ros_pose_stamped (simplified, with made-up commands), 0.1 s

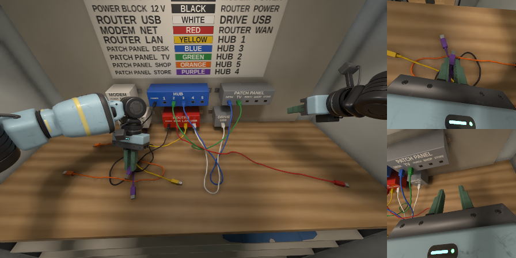R 586 -350 223, 77 8 -64, 9 -100 -1, 34. L 475 222 59, -52 10 -85, 20 98 0, 12. Base. Head 0 40. Camera 188 0 475, 76 0 -64, 0 -100 0
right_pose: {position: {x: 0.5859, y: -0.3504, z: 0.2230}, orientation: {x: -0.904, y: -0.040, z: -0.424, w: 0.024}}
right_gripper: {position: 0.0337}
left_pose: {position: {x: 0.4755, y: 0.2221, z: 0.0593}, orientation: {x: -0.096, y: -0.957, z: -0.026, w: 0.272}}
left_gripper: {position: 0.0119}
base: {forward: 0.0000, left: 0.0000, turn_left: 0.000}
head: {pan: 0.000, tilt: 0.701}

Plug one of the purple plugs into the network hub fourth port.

right_pose: {position: {x: 0.5858, y: -0.3505, z: 0.2231}, orientation: {x: -0.904, y: -0.040, z: -0.424, w: 0.024}}
left_pose: {position: {x: 0.5045, y: 0.2151, z: 0.1073}, orientation: {x: -0.096, y: -0.957, z: -0.027, w: 0.272}}
left_gripper: {position: 0.0000}
